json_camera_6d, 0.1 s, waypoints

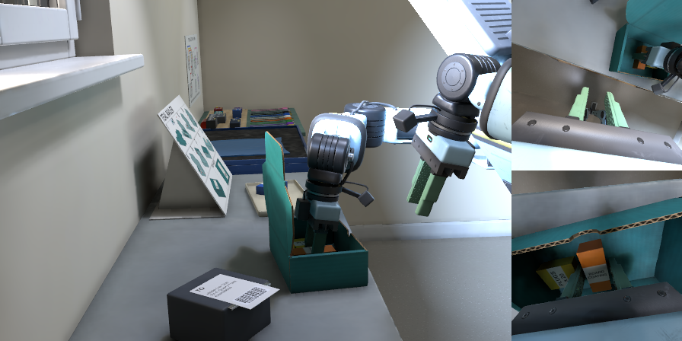R 110 169 1188, -13 97 21, 15 23 -96, 42. L 260 50 967, -24 88 41, -10 -44 89, 30. Base. Camera 1282, -4 -97 -23
{"right": {"position": [0.110, 0.169, 1.188], "rotation": [0.980, 0.098, 0.173, 0.148, 0.226, -0.963], "gripper": 0.042}, "left": {"position": [0.260, 0.050, 0.967], "rotation": [-0.965, -0.172, -0.196, -0.103, -0.440, 0.892], "gripper": 0.030}, "base": [0.000, 0.000, 0.000]}

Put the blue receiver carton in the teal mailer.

{"right": {"position": [0.107, 0.102, 1.172], "rotation": [0.981, 0.099, 0.165, 0.139, 0.227, -0.964], "gripper": 0.042}, "left": {"position": [0.260, 0.049, 0.968], "rotation": [-0.965, -0.172, -0.196, -0.103, -0.440, 0.892], "gripper": 0.030}, "base": [0.000, 0.000, 0.000]}
